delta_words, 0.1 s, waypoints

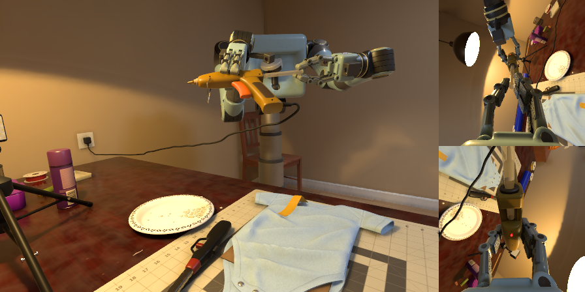R 27 -53 609, -23 55 -80, 4 -82 -57, 34. L 211 -65 636, -99 6 -15, 2 96 27, 9. Camera 1044, -1 19 98, 100 5 0

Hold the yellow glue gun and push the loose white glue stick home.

R right 3 up 1 tipnear 1 tipright 1 close 33 L left 6 tipaway 0 close 9
